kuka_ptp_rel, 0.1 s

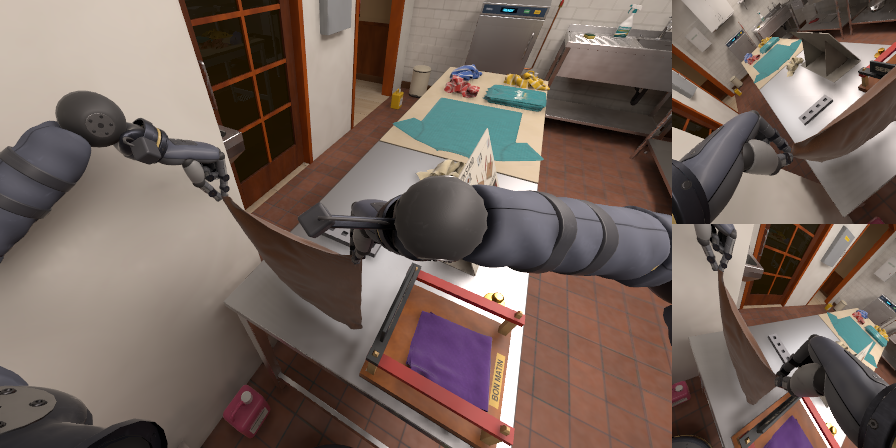R joints 85 19 -75 128 55 -93 85, 406 56 351, 1 16 -99, 94 34 6, 0, tips 14 41 125, 17 51 126, 6 45 62, -10 43 56, -22 42 51. L joints 32 72 -12 110 87 -74 -1, 498 356 346, 3 -10 -99, -88 46 -7, 0, tips 14 -41 125, 17 -52 126, 7 -45 63, -10 -43 56, -22 -42 51. Torso joints 801. Base. Head 14 45. Camera 129 20 695, 69 17 -71, 24 -97 0

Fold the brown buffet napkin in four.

R: PTP_REL {A1 0.46, A2 -0.88, A3 0.70, A4 0.84, A5 1.03, A6 -1.22, A7 1.33}
L: PTP_REL {A1 -6.07, A2 3.39, A3 4.78, A4 0.89, A5 3.68, A6 2.79, A7 -1.47}
L: GRIP(0.1)
